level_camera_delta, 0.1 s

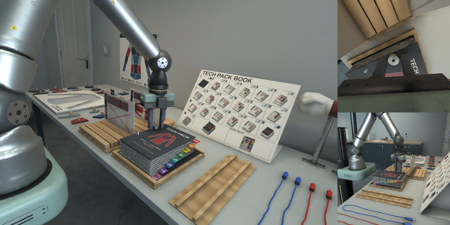R -25 266 624, 0 100 0, 89 0 45, 33. Camera 349, 3 33 95, 100 -8 0

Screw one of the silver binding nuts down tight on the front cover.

R500499500500443500500
